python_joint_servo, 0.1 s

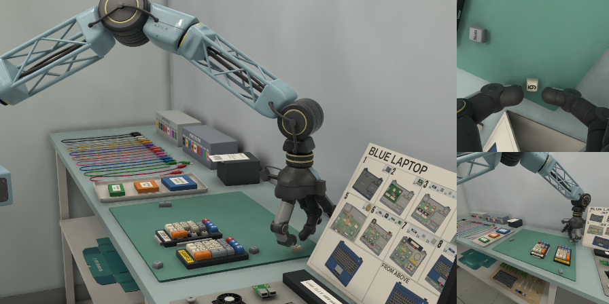R joints 26 57 -29 72 29 58 -74, 671 -552 30, 0 1 -100, 97 25 0, 22, tips 0 -24 158, 30 122 159, 0 21 161, -30 125 157. Torso joints 438. Camera -206 -1581 561, 54 81 -24, 83 -56 -1
arm.servo_j([0.454, 0.991, -0.509, 1.265, 0.504, 1.017, -1.286])
arm.gripper.move(0.022)
arm.move_thumb(0.000, -0.024, 0.158)
arm.move_index(0.030, 0.122, 0.159)
arm.move_middle(0.000, 0.021, 0.161)
arm.move_ring(-0.030, 0.125, 0.157)
torso.move(0.438)

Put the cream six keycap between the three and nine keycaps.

arm.servo_j([0.456, 0.996, -0.506, 1.266, 0.505, 1.009, -1.288])
arm.gripper.move(0.018)
arm.move_thumb(0.000, -0.022, 0.158)
arm.move_index(0.030, 0.125, 0.157)
arm.move_middle(0.000, 0.018, 0.160)
arm.move_ring(-0.030, 0.125, 0.156)
